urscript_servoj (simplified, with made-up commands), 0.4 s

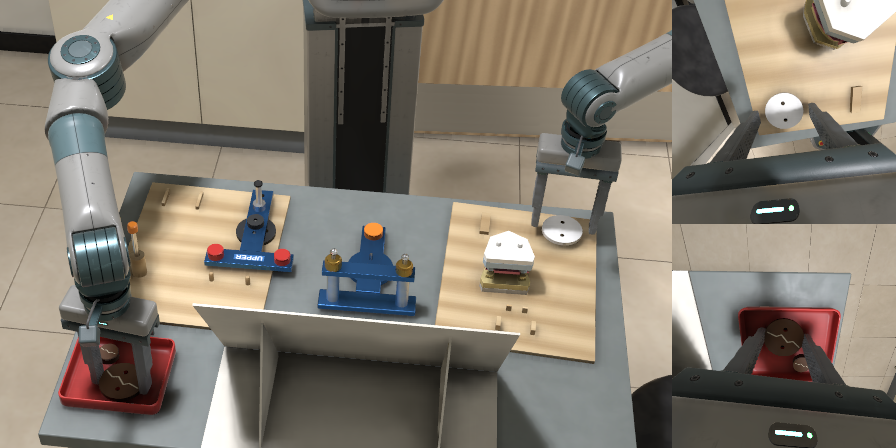R joints 77 38 -86 49 -96 80 -150, 754 -449 17, 0 0 -100, -32 -95 0, 64. L joints 85 55 -103 122 -102 77 -126, 492 281 41, 0 0 -100, -26 -97 0, 84. Torso joints 750. Base. Camera 1819 -236 1342, -72 7 -69, 8 100 1
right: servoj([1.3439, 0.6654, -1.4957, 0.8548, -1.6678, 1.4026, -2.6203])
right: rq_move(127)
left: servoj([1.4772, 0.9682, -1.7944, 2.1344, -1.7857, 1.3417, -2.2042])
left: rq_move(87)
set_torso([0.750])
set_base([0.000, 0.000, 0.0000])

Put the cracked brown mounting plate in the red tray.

right: servoj([1.3409, 0.6668, -1.4919, 0.8529, -1.6634, 1.3973, -2.6250])
right: rq_move(146)
left: servoj([1.4584, 0.9646, -1.8003, 2.1270, -1.8054, 1.3283, -2.2022])
set_base([0.000, 0.000, 0.0002])
